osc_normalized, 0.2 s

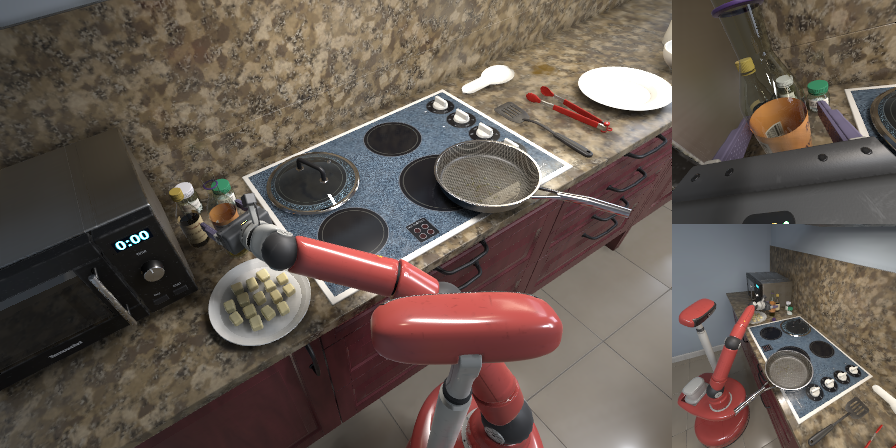R 238 703 1014, 48 85 -19, 87 -50 -2, 88. Camera -334 224 1686, 64 23 -73, 24 -97 -9

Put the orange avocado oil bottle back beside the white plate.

[-0.006, -0.009, -0.001, -0.006, -0.004, 0.000, -0.60]
